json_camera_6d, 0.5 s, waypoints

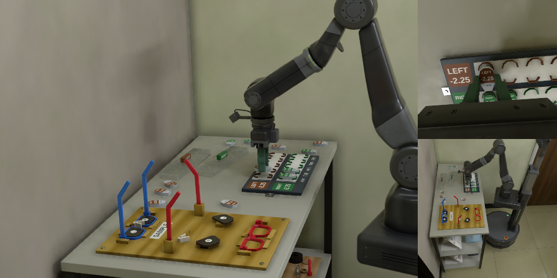R 161 79 2055, 4 96 29, 30 -28 91, 27. Base. Camera 720, -4 -96 -29
{"arm": {"position": [0.161, 0.079, 2.055], "rotation": [-0.953, -0.050, 0.299, 0.300, -0.284, 0.911], "gripper": 0.027}, "base": [0.000, 0.000, 0.000]}

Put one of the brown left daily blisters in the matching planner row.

{"arm": {"position": [0.161, 0.084, 2.054], "rotation": [-0.953, -0.050, 0.299, 0.301, -0.283, 0.911], "gripper": 0.024}, "base": [0.000, 0.000, 0.000]}
